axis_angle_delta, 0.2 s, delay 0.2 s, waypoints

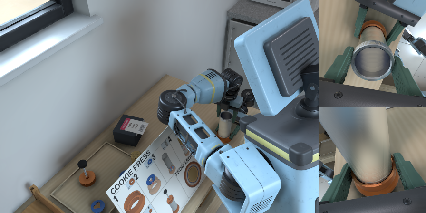R 448 -8 27, -36 84 -40, 92 40 0, 64. L 447 -5 135, 0 -1 -100, -85 -53 0, 59. Base. Camera -350 642 1130, 68 -28 -68, -43 -90 -5

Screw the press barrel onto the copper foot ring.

right position: 0.0 0.0 0.0; rotation: 0.65 0.76 0.00 0.2; gripper: 5.4
left position: 0.0 0.0 -0.2; rotation: 0.02 -0.07 -1.00 6.5; gripper: 7.0
base: 0.0 0.0 0.0
